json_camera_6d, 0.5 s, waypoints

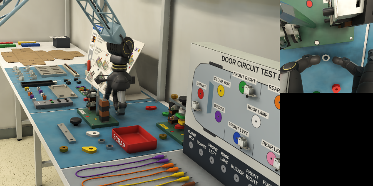R -90 77 1670, -5 95 29, -25 -30 92, 33, tips 0 -29 158, 30 124 157, 0 28 160, -30 123 158. Base. Camera 564, 4 -96 -28
{"arm": {"position": [-0.090, 0.077, 1.670], "rotation": [-0.967, 0.032, -0.252, -0.250, -0.296, 0.922], "gripper": 0.033, "thumb": [0.000, -0.029, 0.158], "index": [0.030, 0.124, 0.157], "middle": [0.000, 0.028, 0.160], "ring": [-0.030, 0.123, 0.158]}, "base": [0.000, 0.000, 0.000]}

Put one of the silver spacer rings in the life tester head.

{"arm": {"position": [-0.090, 0.084, 1.672], "rotation": [-0.967, 0.033, -0.252, -0.250, -0.296, 0.922], "gripper": 0.020, "thumb": [0.000, -0.023, 0.158], "index": [0.030, 0.124, 0.157], "middle": [0.000, 0.018, 0.160], "ring": [-0.030, 0.125, 0.157]}, "base": [0.000, 0.000, 0.000]}
